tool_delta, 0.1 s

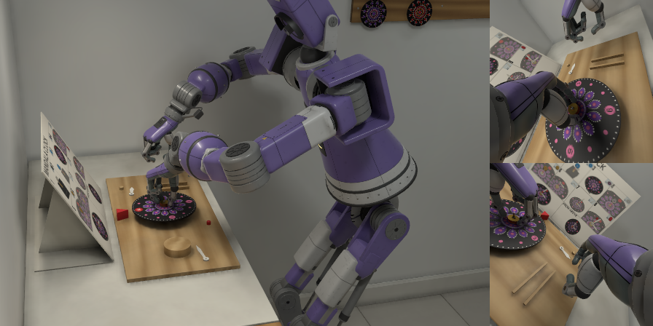R -239 835 1893, 0 100 0, -86 0 -51, 13, tips 17 27 106, 17 67 108, 6 44 74, -10 40 66. L -201 866 1695, 1 100 -1, 79 -1 -61, 26, tips 15 -26 124, 24 -67 125, 6 -67 125, -10 -40 65. Base. Camera 921, 1 40 92, 100 -3 0

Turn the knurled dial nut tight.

R500500500500500500501t500500500i500500500m500500501r500500501 L499499500501500447501t500500500i500500500m500501500r500500501 B500500500
